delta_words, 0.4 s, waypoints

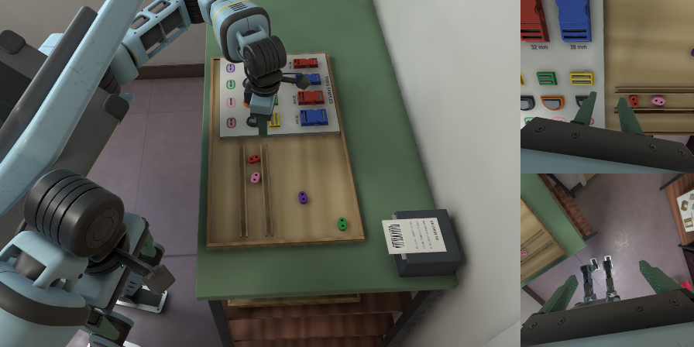R -191 596 225, 0 100 0, -27 0 -96, 110. L -5 831 727, -1 100 1, -18 0 -98, 39. Base. Camera 907, -2 82 57, 100 2 0

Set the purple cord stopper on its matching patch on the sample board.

R right 0 L right 46 down 2 near 94 cw 34 close 8 B500500500
